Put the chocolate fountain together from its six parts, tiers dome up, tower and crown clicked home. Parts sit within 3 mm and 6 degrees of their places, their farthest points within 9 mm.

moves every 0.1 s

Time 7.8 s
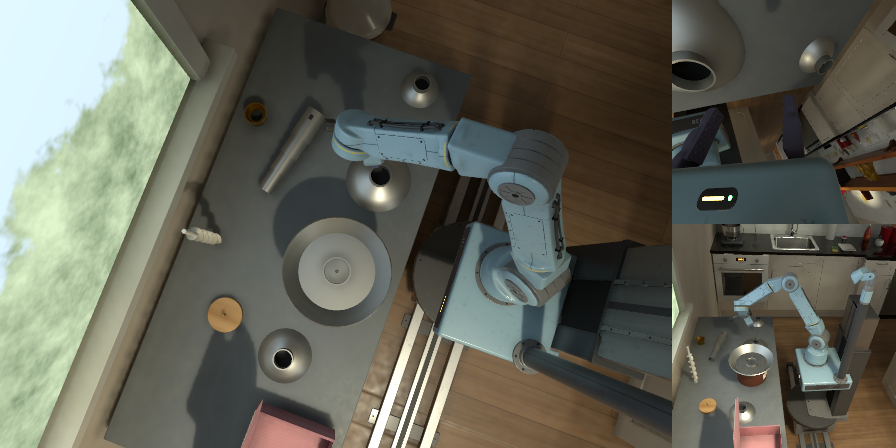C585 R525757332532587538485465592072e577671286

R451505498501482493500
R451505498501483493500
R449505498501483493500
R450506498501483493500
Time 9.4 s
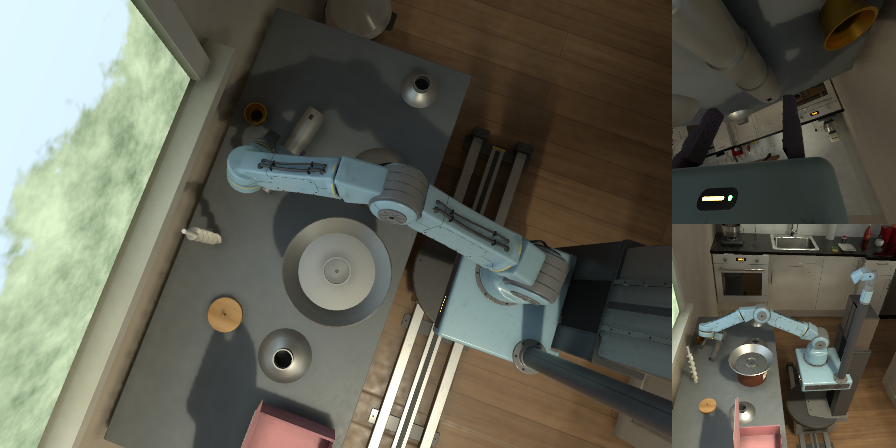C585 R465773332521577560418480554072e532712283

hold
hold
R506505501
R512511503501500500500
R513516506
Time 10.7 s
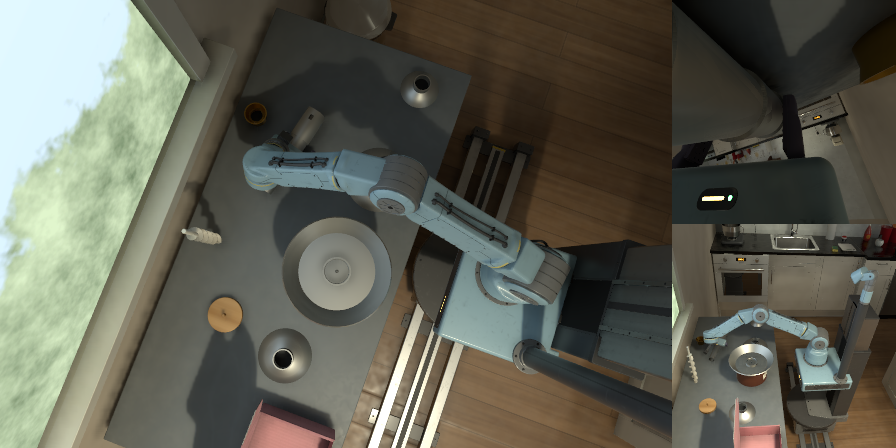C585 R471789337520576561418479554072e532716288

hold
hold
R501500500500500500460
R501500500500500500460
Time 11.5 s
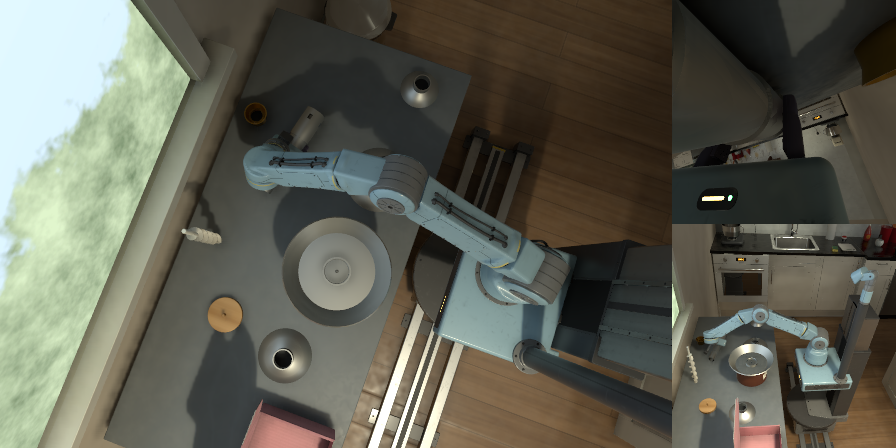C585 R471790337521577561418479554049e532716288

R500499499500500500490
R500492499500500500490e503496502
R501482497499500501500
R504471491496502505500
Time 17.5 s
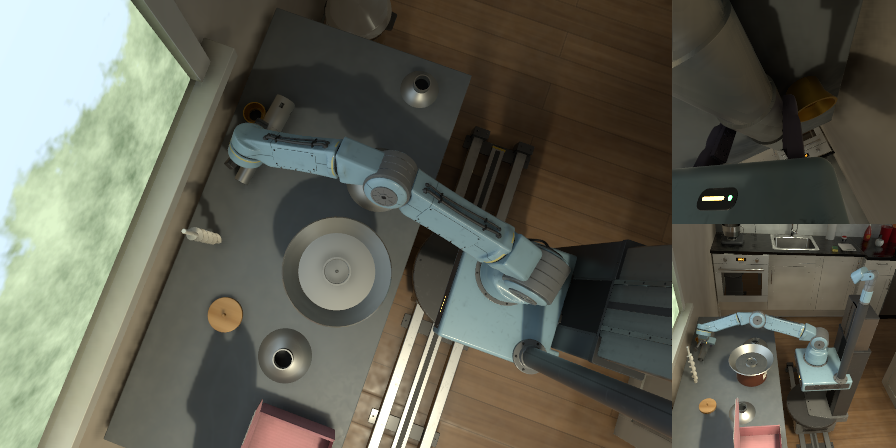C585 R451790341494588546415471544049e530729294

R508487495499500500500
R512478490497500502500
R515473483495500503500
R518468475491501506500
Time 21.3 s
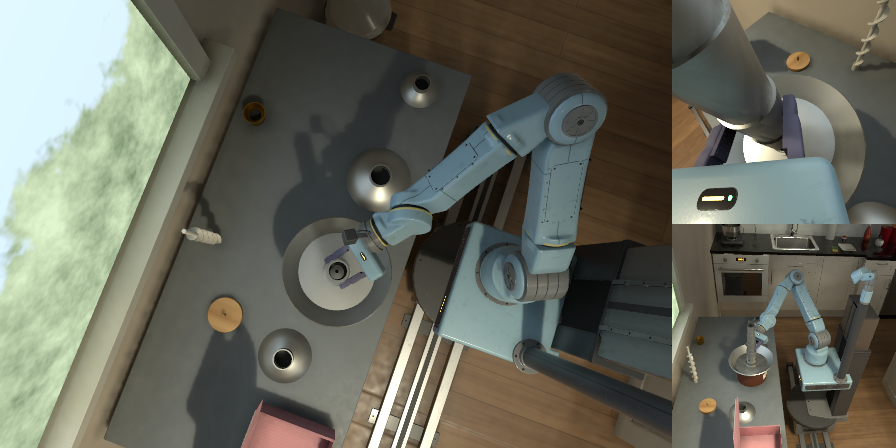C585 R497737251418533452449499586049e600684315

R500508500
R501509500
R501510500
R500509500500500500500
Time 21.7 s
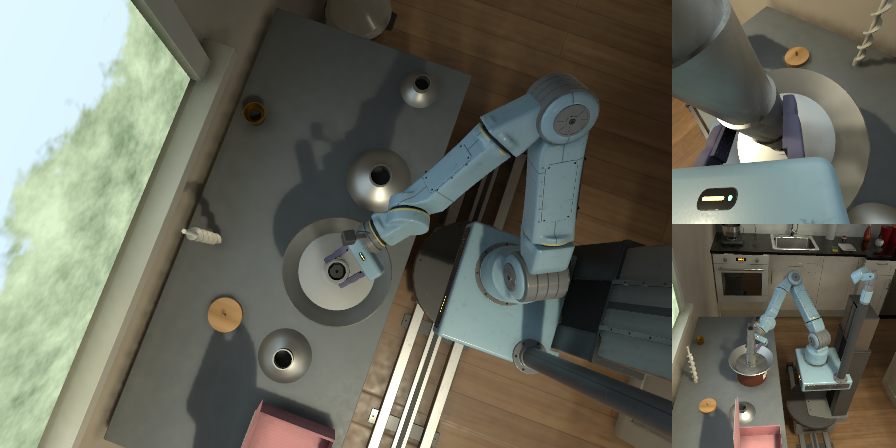C585 R497741251419533453449499586049e597685316

R499509500501500500500
R499511500
R499515500503500499500
R498517500
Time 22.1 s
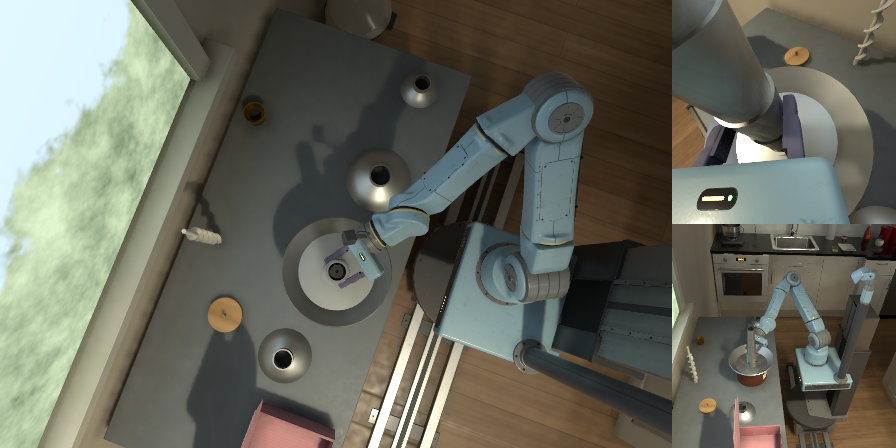C585 R497743251418533453450500587049e596686317

R498517500505499500500
R498517500
R498515500505499500500
R498516500
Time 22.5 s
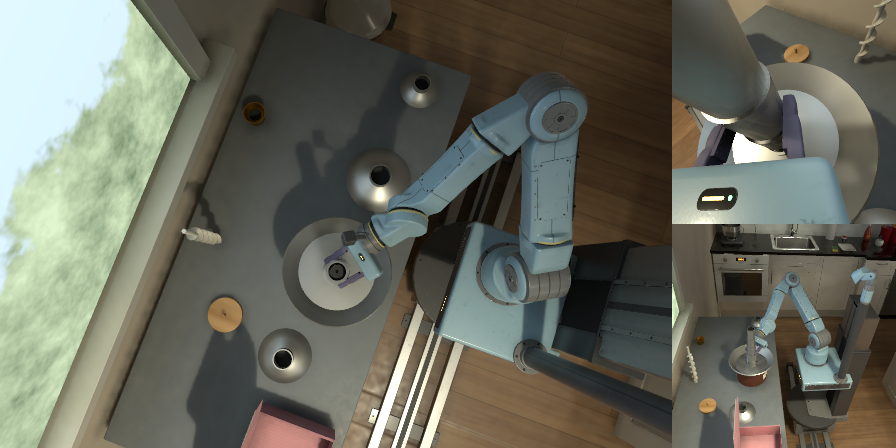C585 R496745251418532453450499587049e594688318

hold
hold
R499511500505500499500
R499507500504500499500
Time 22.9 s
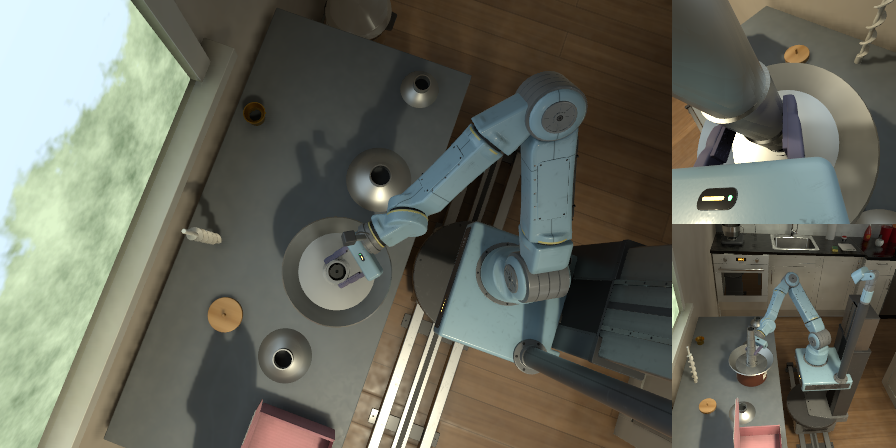C585 R496745251418532453450499586049e594688318

R500502500502500498500
R500499500501500498500
R500498500
hold
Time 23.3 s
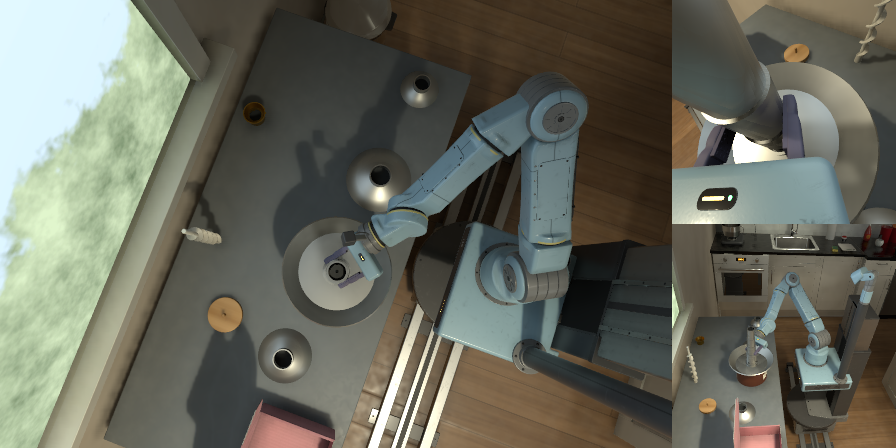C585 R496745251418533453450500587049e595688317

hold
R500498500500499500523
R499498501
R500498502
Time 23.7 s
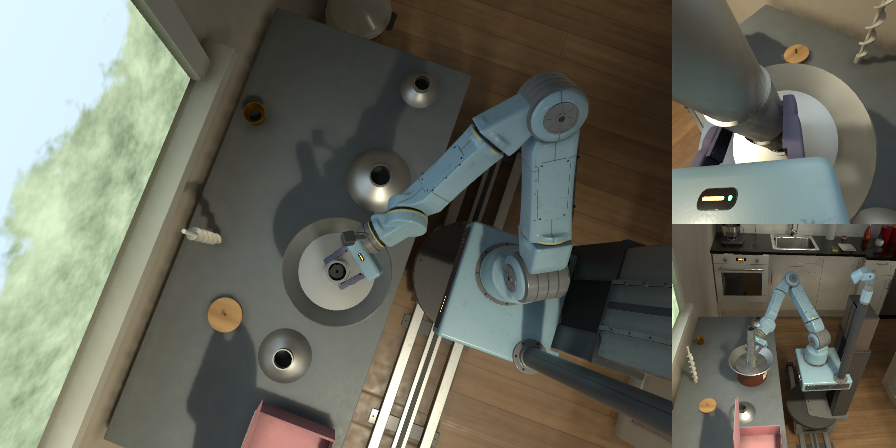C585 R496745251418533453450499586053e595687317

R502500503
R508497507
R513493511
R518488516
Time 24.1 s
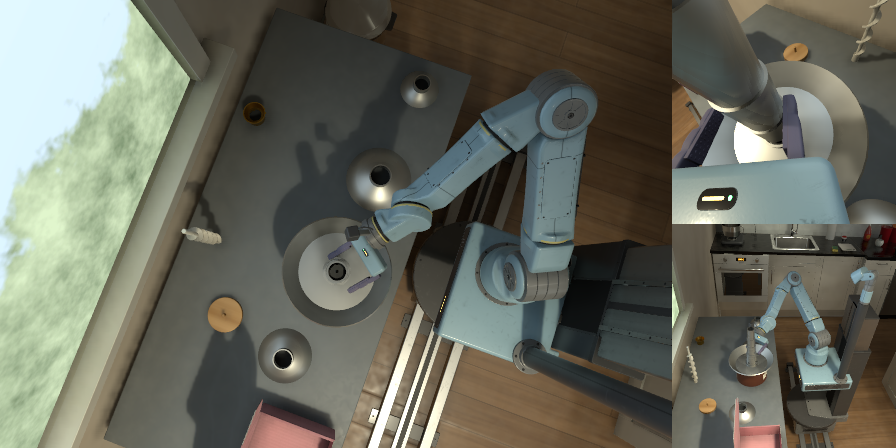C585 R499743254418533452449500586072e600688319

R519484521500500499500
R512479531
R501475539500500498500
R485474542500500497500
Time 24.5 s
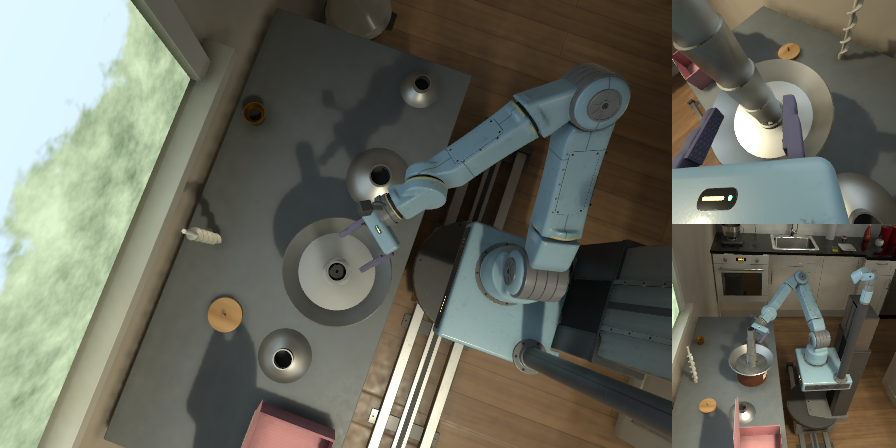C585 R505735265419534453450500586072e616692324

R472477535501501497500
R458482524502502496500e472497497
R451485512502504495500e459488487
R447489502502506495500
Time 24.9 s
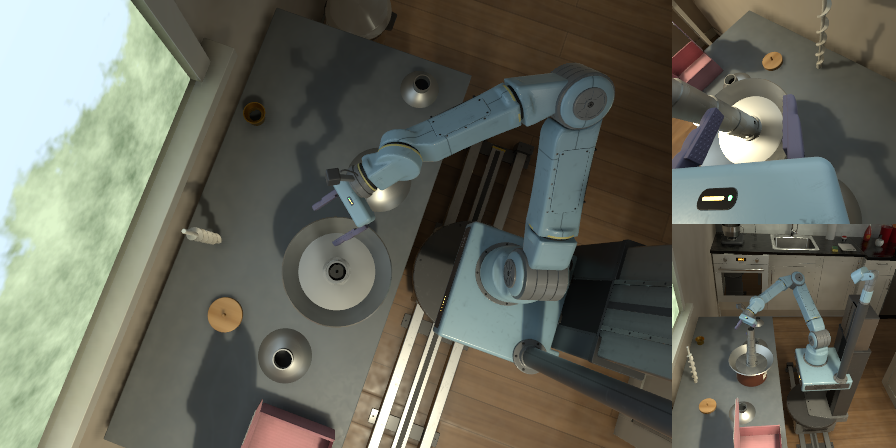C585 R491726278420540455451502587072e606692323

R446491495502507496500
R446492492502508496500
R446492493502509496500
R446491494502509497500
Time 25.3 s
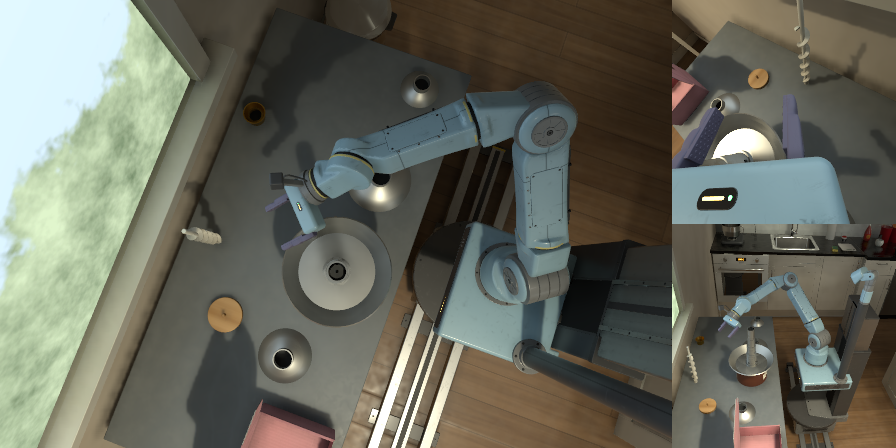C585 R465722277419547466462502593072e585683309

R445490495502509497500e452494463
R445490496502509497500e452500464
R446492497502509497500
R448496496502508497500
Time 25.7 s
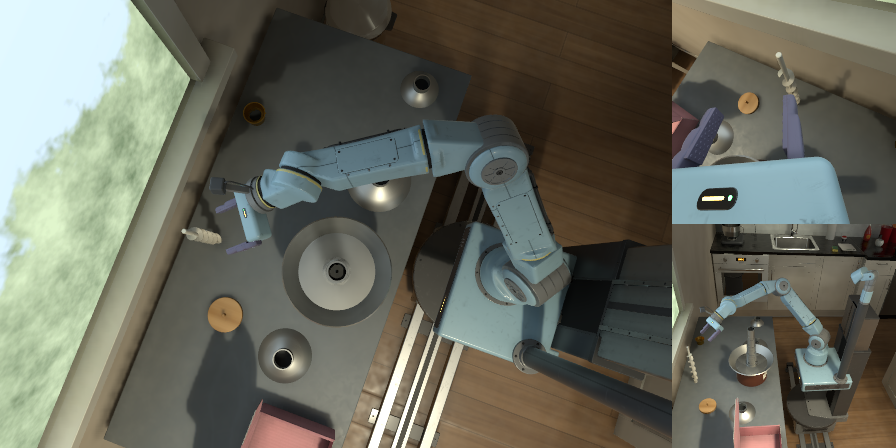C585 R444718276418551476473502596072e564683294

R452502494502507498500
R465509493502505499500
R478512493501503499500
R491508496
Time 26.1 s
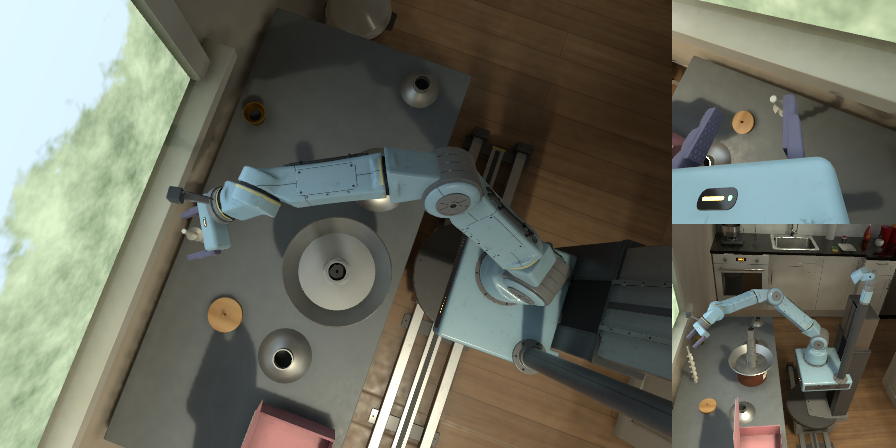C585 R426720273418555484482500598072e549689284

Re498498494
hold
R500500500
hold
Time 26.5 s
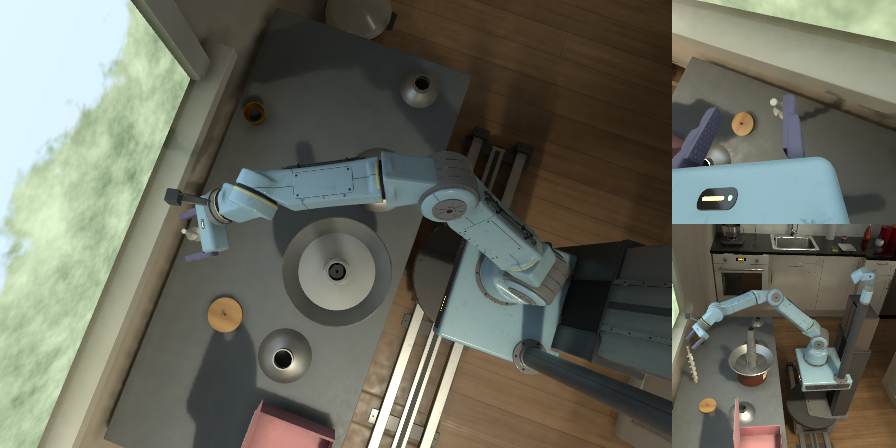C585 R425721273418555485482500598072e549688282

R499501499500500500460
R497507497500500501460
R494515494501501501460
R493520493e492503490
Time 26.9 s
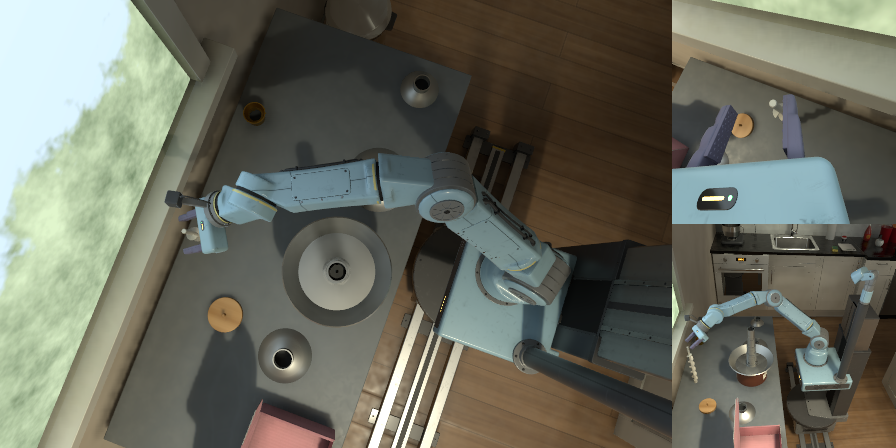C585 R424724272417554486482499598048e547689281

R493520494e491504489
R494516496e493504493
R496511497e495503496
R498505498
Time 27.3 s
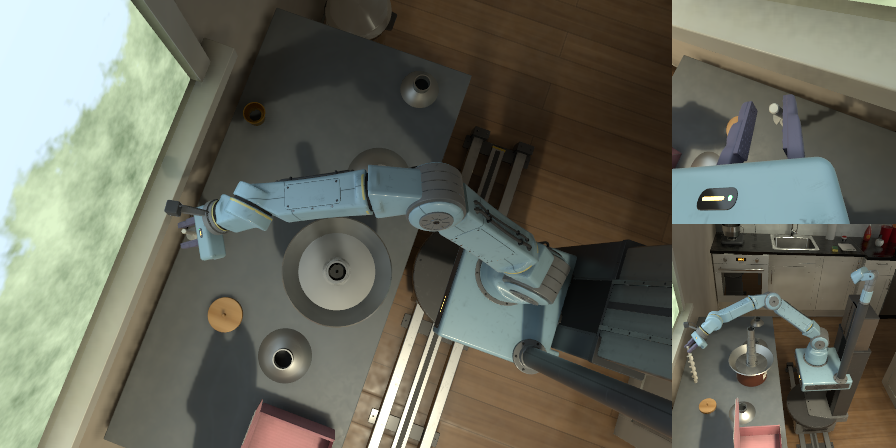C585 R421731270417554486483499598031e544691278

R500502500
hold
hold
R500500500500500500469
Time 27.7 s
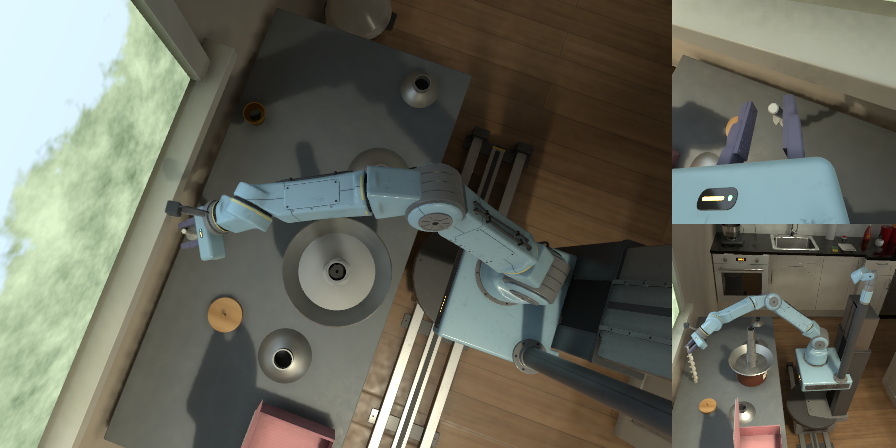C585 R421731270417554486483499598031e544691278

hold
hold
hold
hold
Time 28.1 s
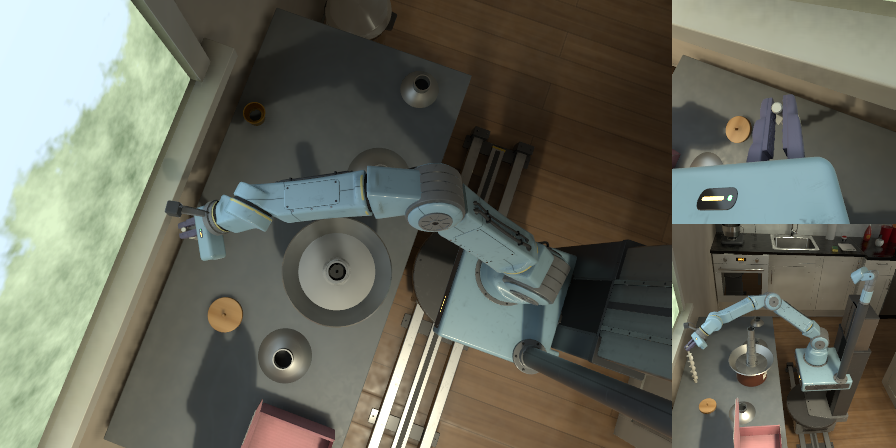C585 R421731270417554486483499598009e544691278

hold
hold
hold
R500498500
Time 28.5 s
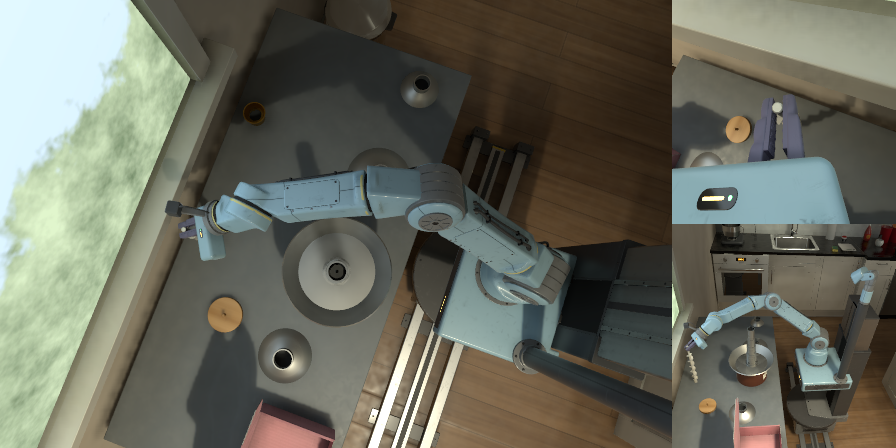C585 R421731270417554486483499598008e544691278

R500491500
R502482499e503493492
R508471498
R515462495
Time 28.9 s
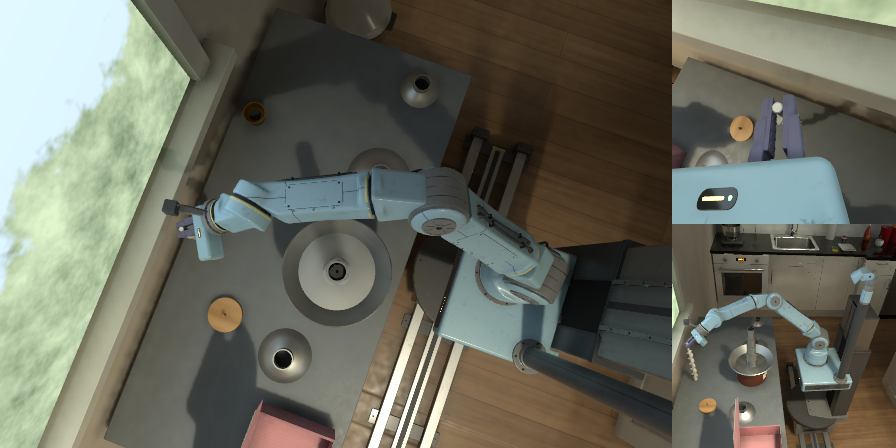C585 R422726269417554486483499598008e546688275

R523457494
R528457493
R531457492
R532459491
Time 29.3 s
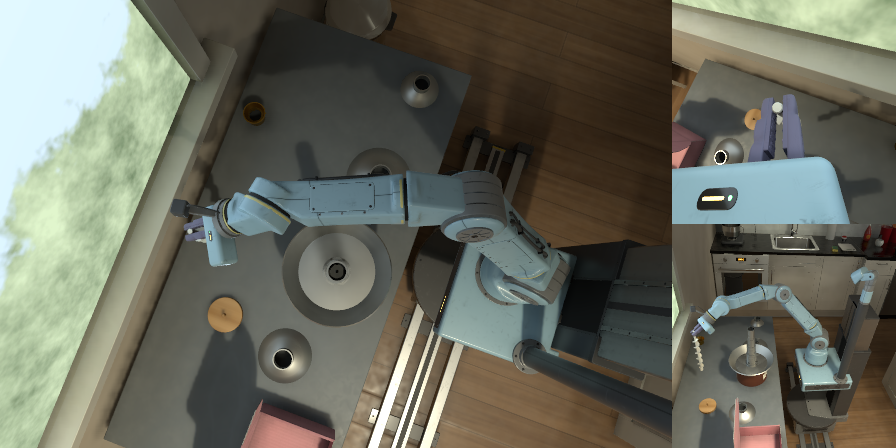C585 R434705266417554486483499598008e558676271

R532460491
R531459492
R531458492e529482492
R530457492e527484492
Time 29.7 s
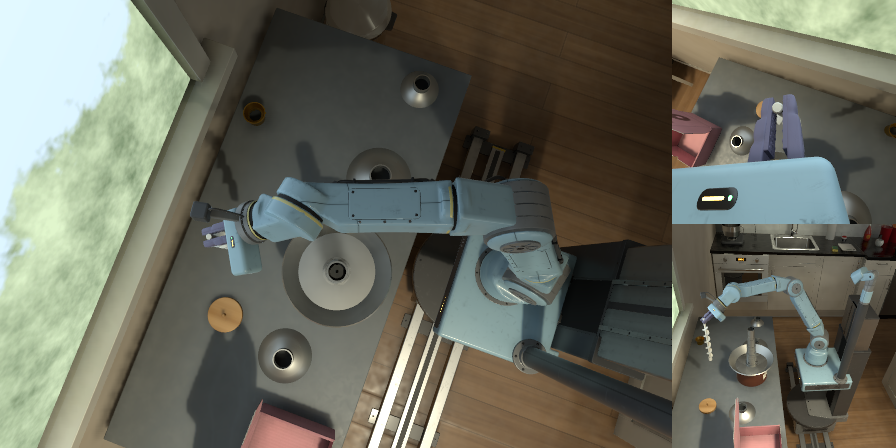C585 R448687262417554486483499598008e571666267

R528457493
R528456492
R528456492
R528457493
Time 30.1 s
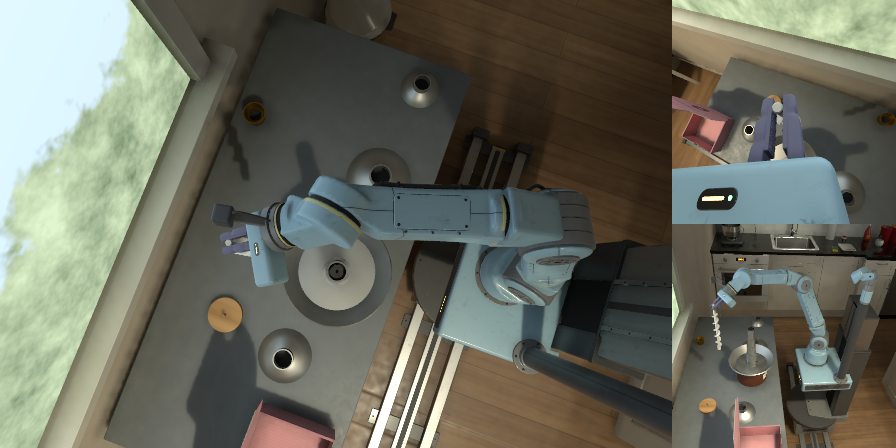C585 R460668259417554486483499599008e582661261

R531458492
R533460491
R534462491
R535464491
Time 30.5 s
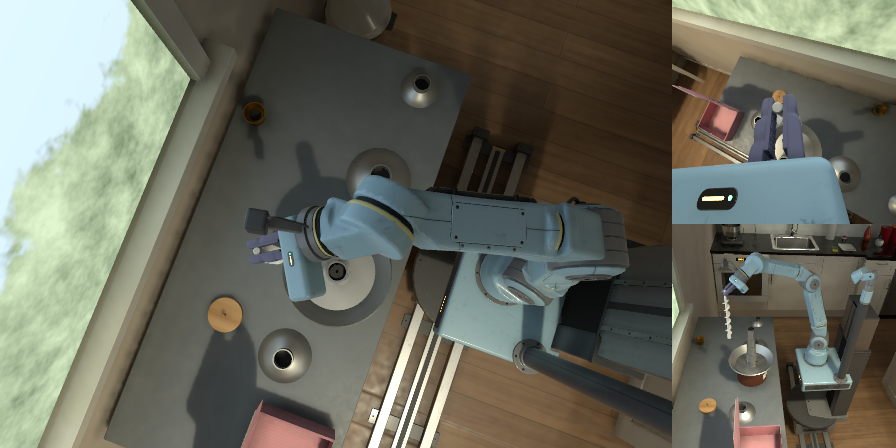C585 R475651255417554486483499599008e591657256

R536467491
R534472491500499499500
R530478492
R526484494
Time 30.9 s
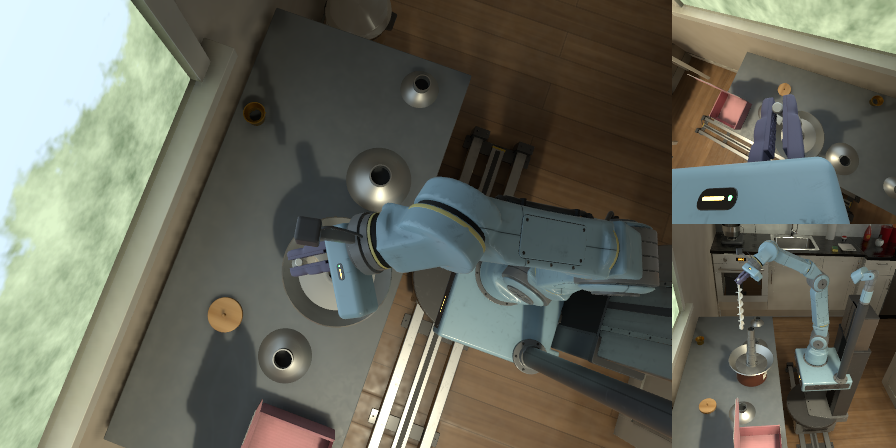C585 R490638251418555485482500598008e599655250

R524491493
R522498494
R515506496
R507511499
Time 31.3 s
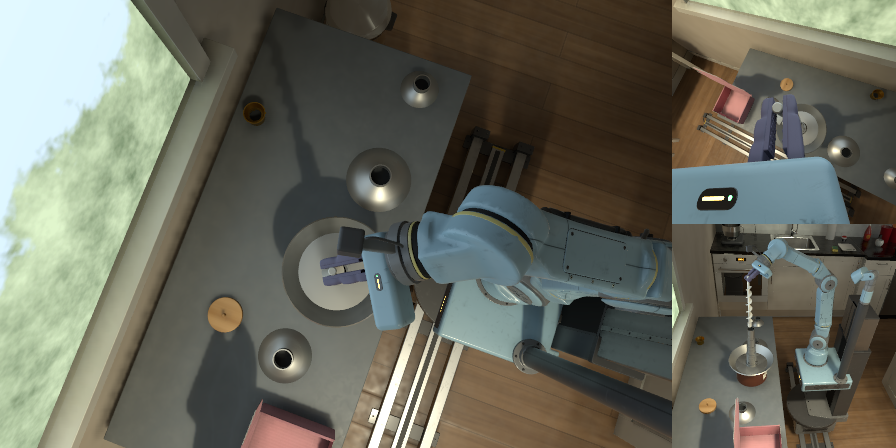C585 R498636248417554485482500598008e608654244

R501509500
hold
R500500500
hold
hold
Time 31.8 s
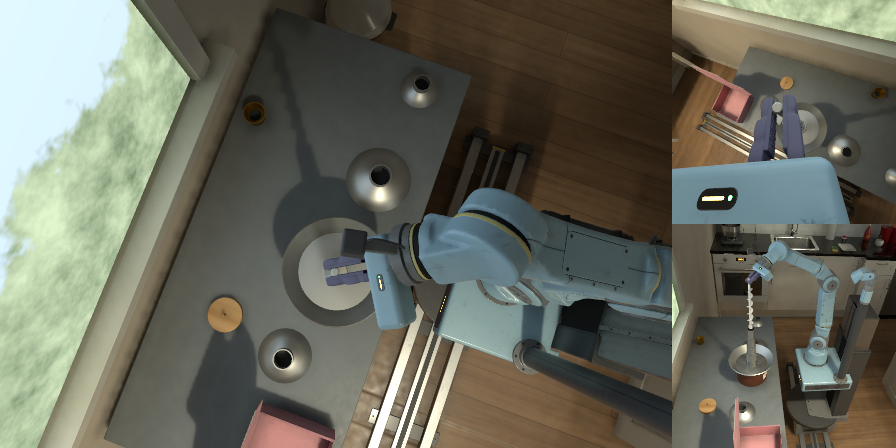C585 R499639248418555485482500598008e610654243

R502503500
R503507500
R503511500
R501514500
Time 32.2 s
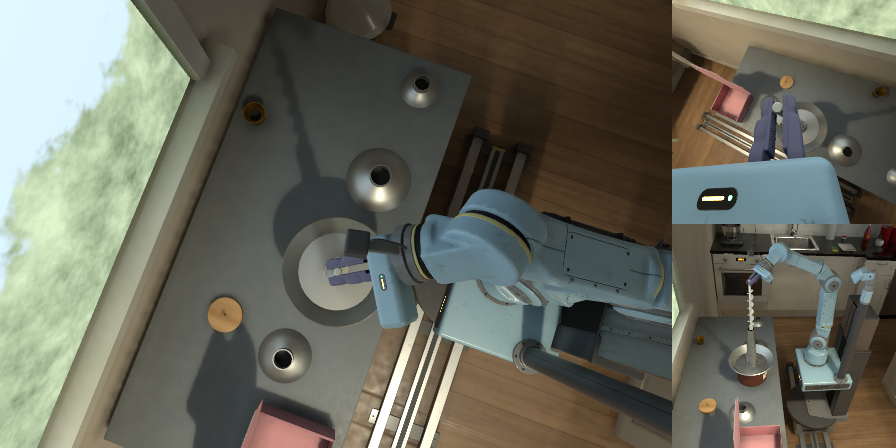C585 R500642248418555485482500598008e612654241

R501516501
R501515501
R501514500
R500514500
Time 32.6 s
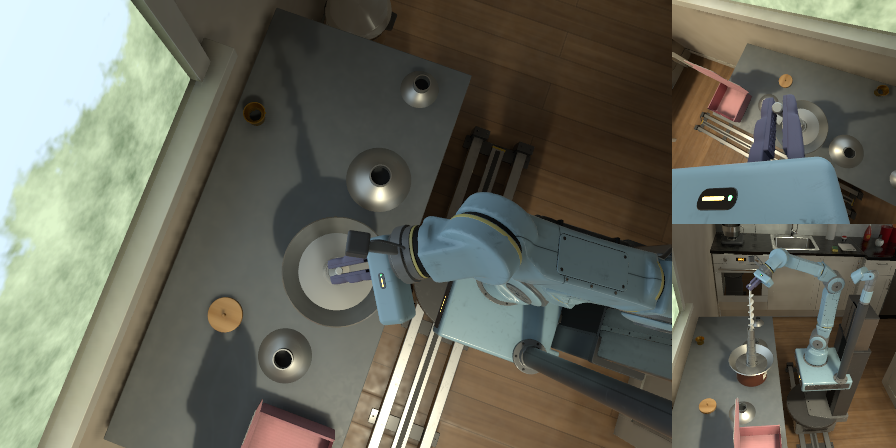C585 R501647248417554485482499598008e615654238

R498522500
R495533499500500498500
R493547499e505502491
R492555499
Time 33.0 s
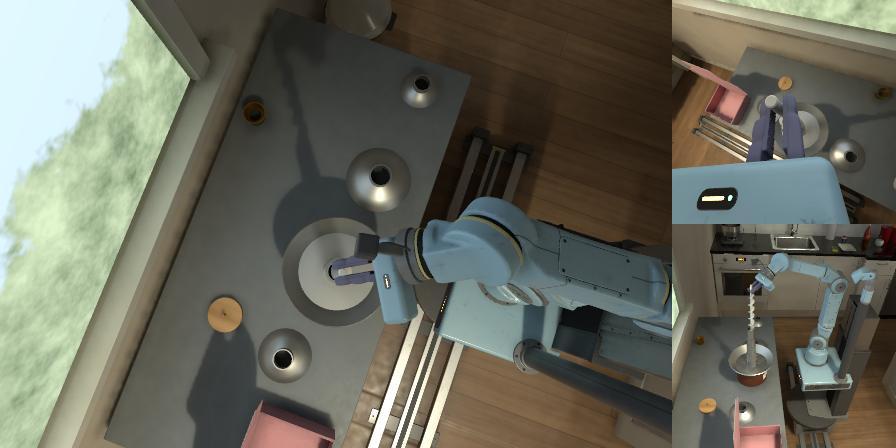C585 R502652248415550485482499598009e619654235

R494563500
R496501501500500500500
hold
hold
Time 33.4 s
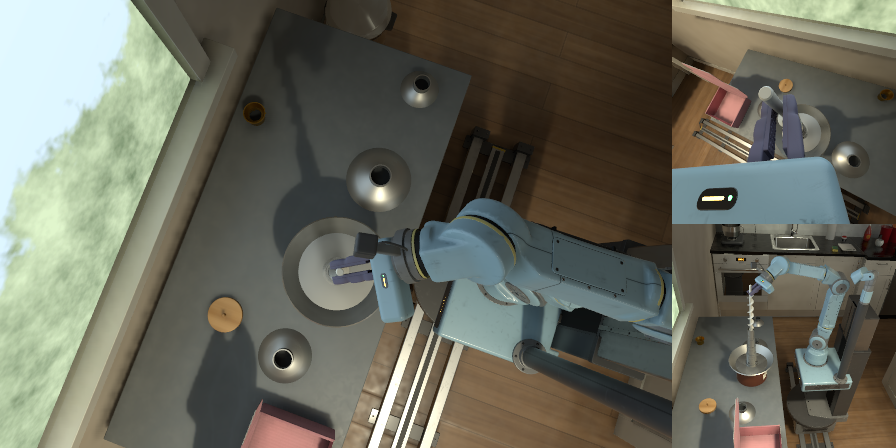C585 R501654248414549485482499598008e619654234

hold
hold
R501491500
R501481500
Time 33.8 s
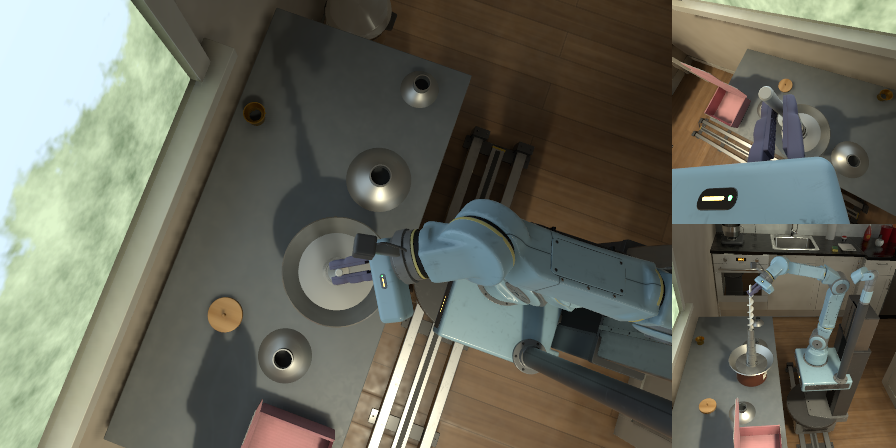C585 R501653248414549485482499598008e619654234

R500476500
R498475501
R494478506500501500500
R489485512
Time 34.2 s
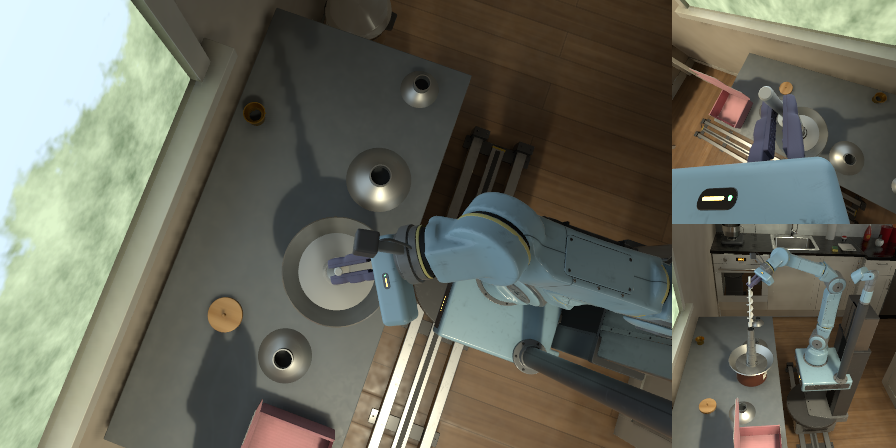C585 R500643249414549486483499599008e615654238

R481502521500502500500
R475517527500504500500
R475533527500505500500
R479544523500504500500
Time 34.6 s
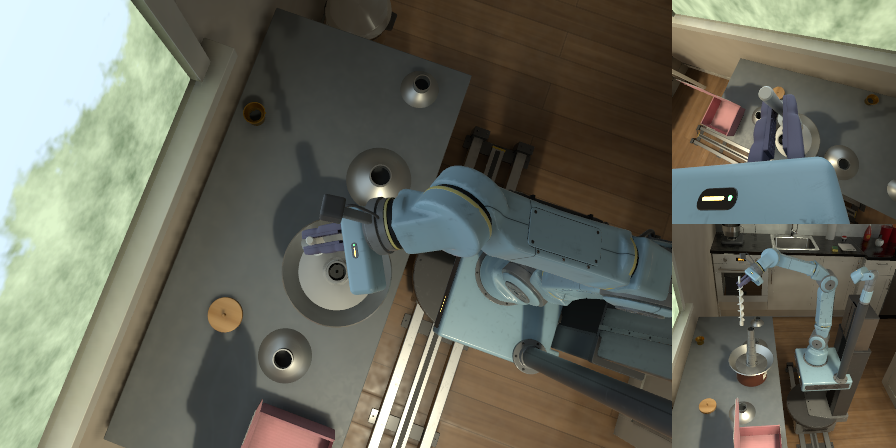C585 R491649259414550490488499599008e608654245

R483549520499504501500
R484550519499503500500
R484551519500503500500
R483549519500502500500
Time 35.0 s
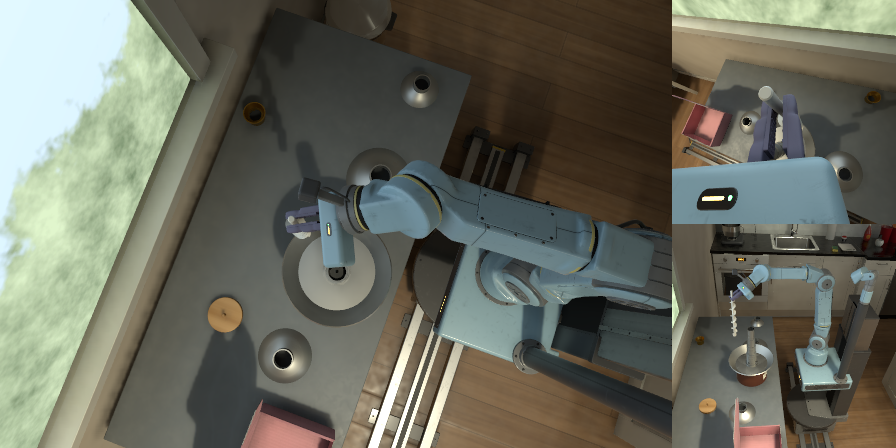C585 R483671268413549494493500600008e605654248

R483548519500502500500
R482548521500502499500
R482548521500502499500
R481548521500502500500
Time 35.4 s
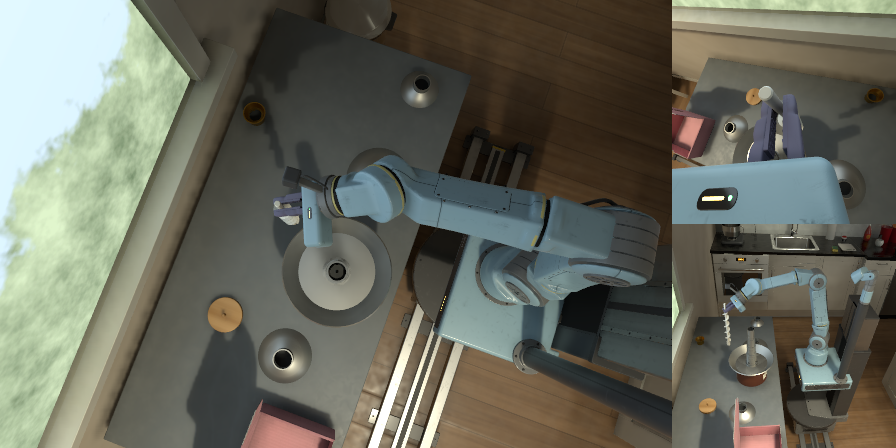C585 R475692277413550497496500600008e597656256

R482547520e478509533
R482548521499502500500e478512539
R483546520
R485544516500501500500
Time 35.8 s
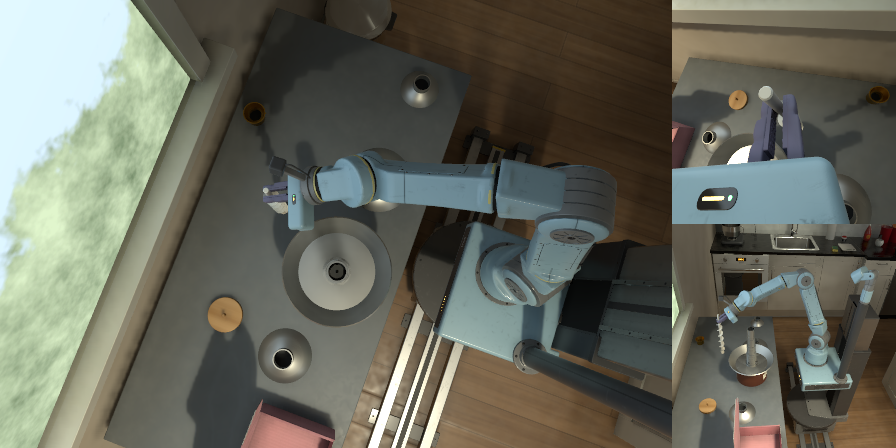C585 R468710285413549498498500600008e588661272

R488538514
R491532511500501500500
R494528507
R495527505
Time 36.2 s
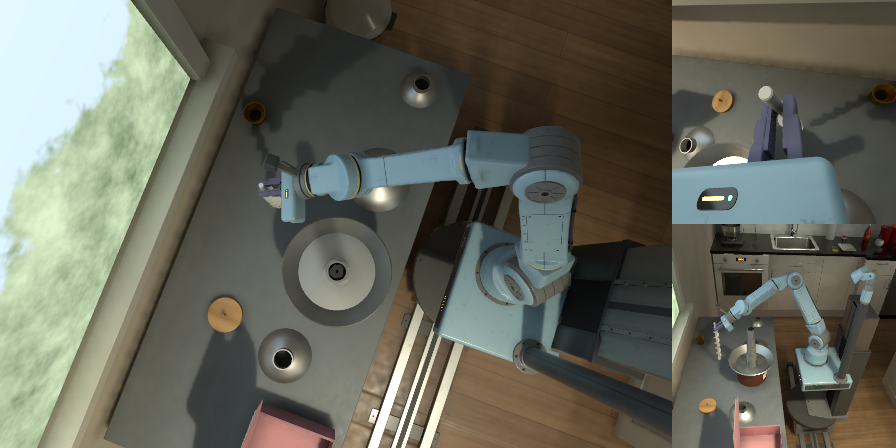C585 R463728291413549500500500600008e582670288

R497523504
R499518501
R501513500
R500510500
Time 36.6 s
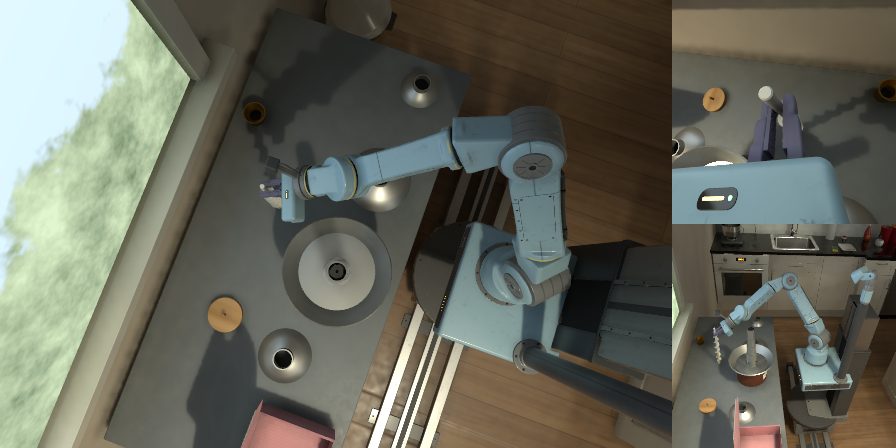C585 R462736292413549500500500600008e580676298

R500508500
R500506500
R500503500
hold
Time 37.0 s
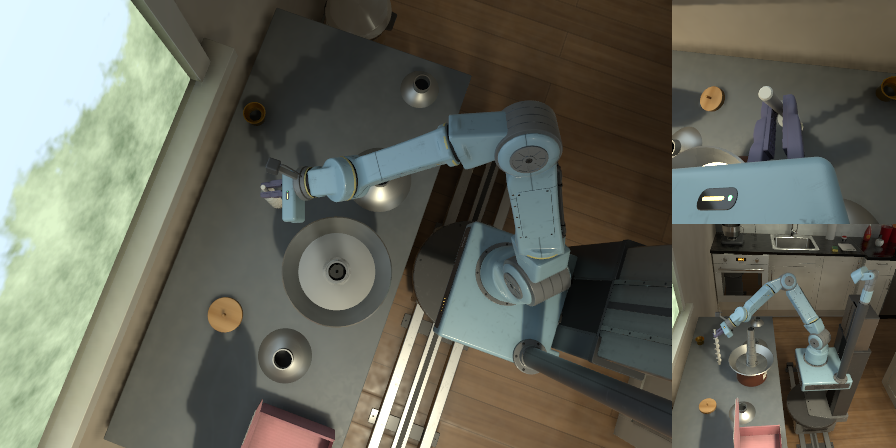C585 R462739292413549500500500600008e579678300

hold
R500501500500500500522
R500500500
R500499501
hold
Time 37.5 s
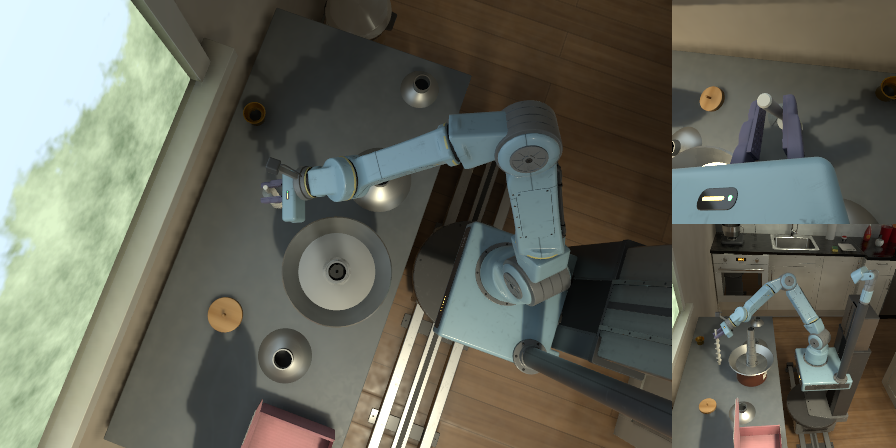C585 R462739292413549500500500600027e579678300

R500498501
R500497502
R499494502
R499491502
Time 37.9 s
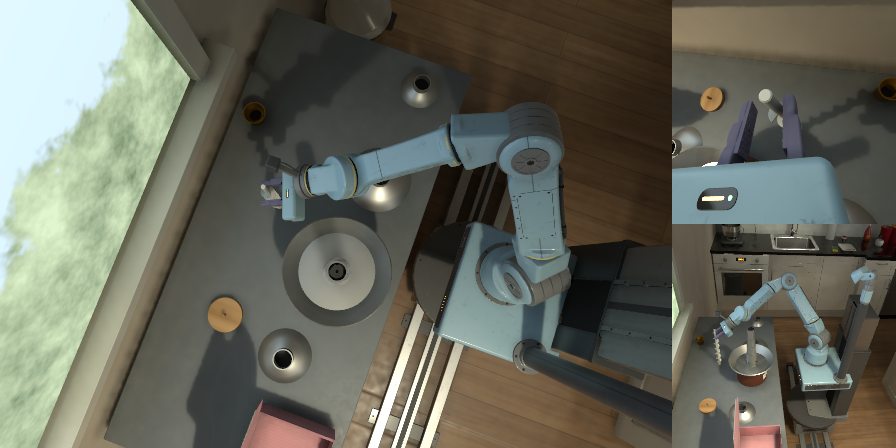C585 R462737293413549500500500600031e580677299

R499488502
R499487501
R500490500
R500492499
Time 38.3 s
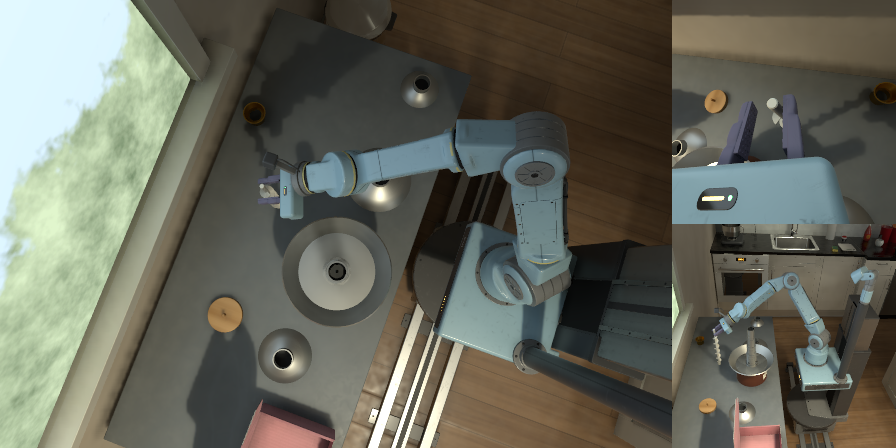C585 R462732293413549500500500600031e580673294

R500495500
hold
hold
hold
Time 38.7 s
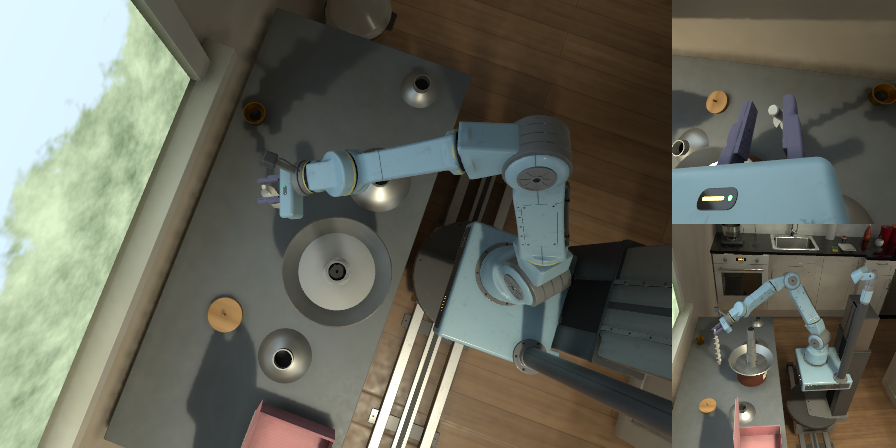C585 R462731293413549500500500600031e581672292

hold
hold
hold
R500500500500500500470
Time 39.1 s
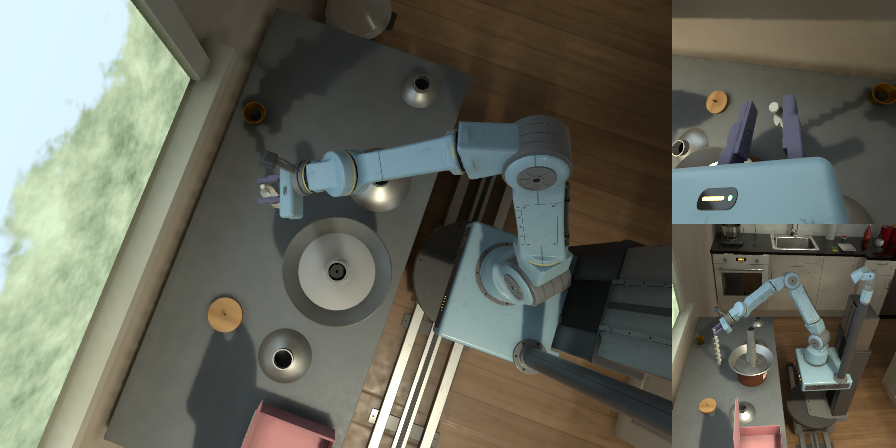C585 R462731293413549500500500600031e581672292

hold
hold
hold
hold
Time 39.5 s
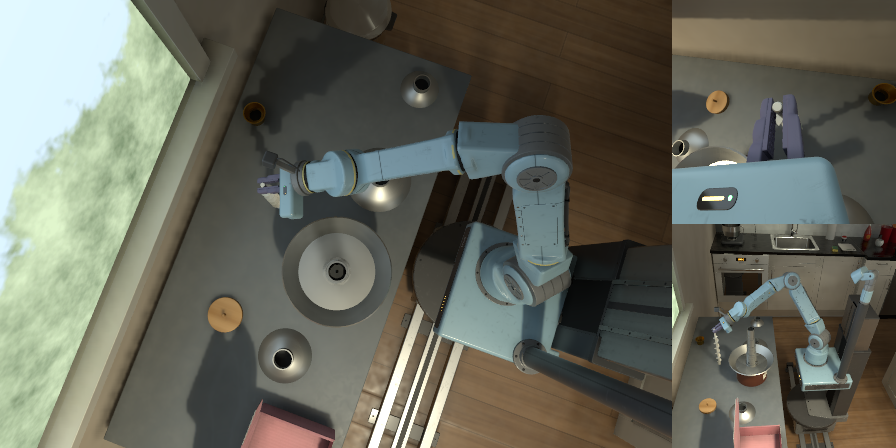C585 R462731293413549500500500600009e581672292

hold
hold
hold
hold
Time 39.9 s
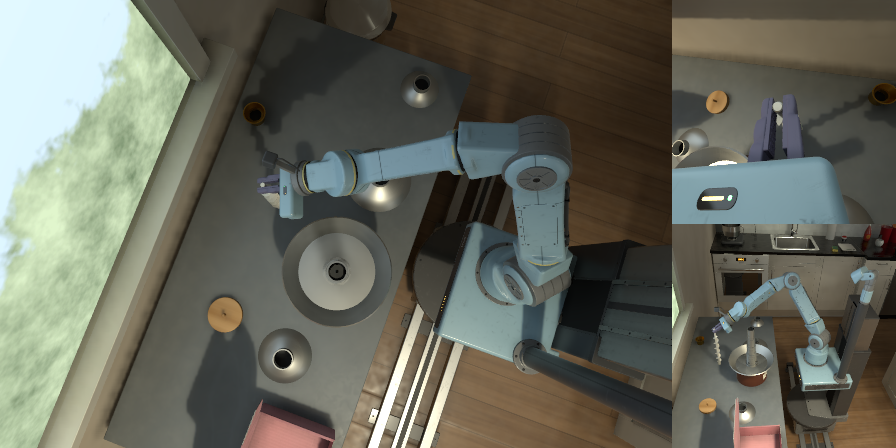C585 R462731293413549500500500600008e581672292

R500493500
R501484499
R504471494500499500500
R506462492
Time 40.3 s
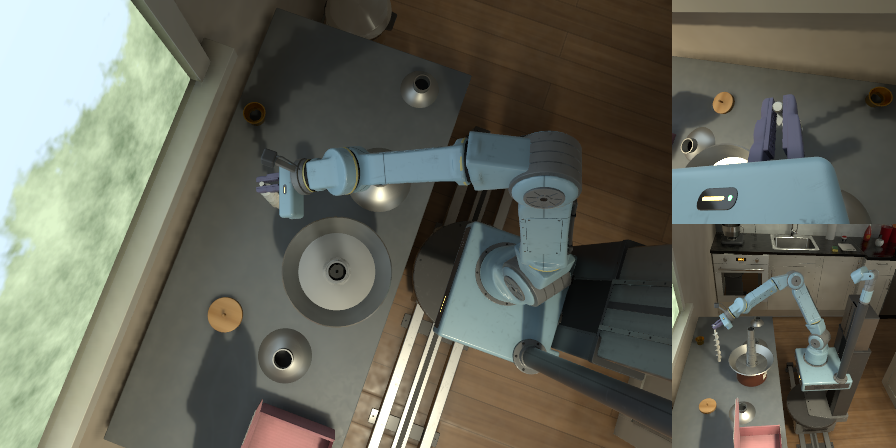C585 R463722292413549499499500600008e582668284

R509456488500498500500
R512452484500497500500
R514452483500497500500e518486467
R514452481500497500500e519489473
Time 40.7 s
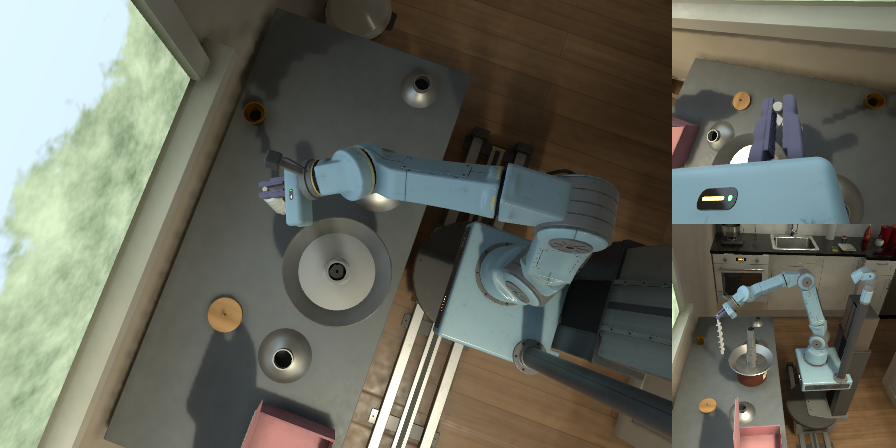C585 R467703286413549496495500600008e588660267

R514454481500497499500
R515454481500496500500
R515453480500496500500
R515454480500496500500
